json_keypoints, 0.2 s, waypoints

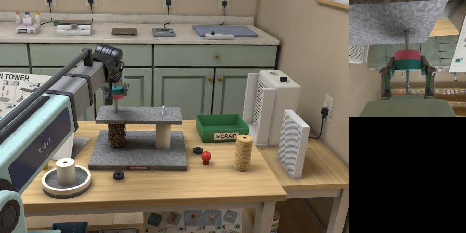R 804 -208 960, 70 -4 -71, 6 100 0, 57. Base. Camera -460 -279 1405, 91 -10 -39, -10 -99 3
{"arm": {"points": [719.7, -202.8, 1045.2, 801.7, -246.3, 960.2, 806.4, -169.9, 960.0]}, "base": [0.0, 0.0, 0.000]}

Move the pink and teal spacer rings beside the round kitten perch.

{"arm": {"points": [719.4, -202.9, 1106.0, 802.1, -241.5, 1021.2, 806.1, -174.7, 1021.1]}, "base": [0.0, 0.2, 0.000]}
